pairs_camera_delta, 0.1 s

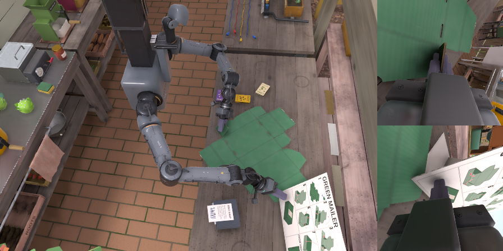R 452 339 1341, 86 49 16, 36 -35 -86, 0. L 188 22 1598, -15 96 22, -74 4 -67, 8. Base. Camera 1408, -9 -53 -85

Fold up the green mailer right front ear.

R: position x=+13 y=-3 z=+6 rotation rx=+0.2 ry=-0.1 rz=-0.6 grip=+5 | L: position x=-7 y=+4 z=-1 rotation rx=-0.6 ry=-0.7 rz=+0.5 grip=-8 | base forward=+0 left=+0 turn_left=+0.0
